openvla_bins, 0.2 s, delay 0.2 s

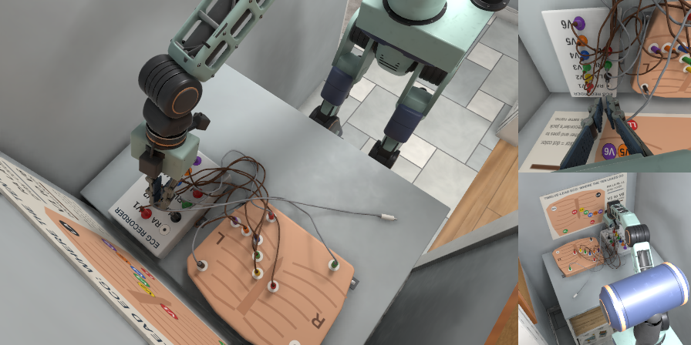R -196 51 711, -26 61 75, 88 46 -7, 10. Base. Camera 828, -5 -39 -92

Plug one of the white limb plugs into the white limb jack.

125 139 144 110 135 141 0 128 128 128
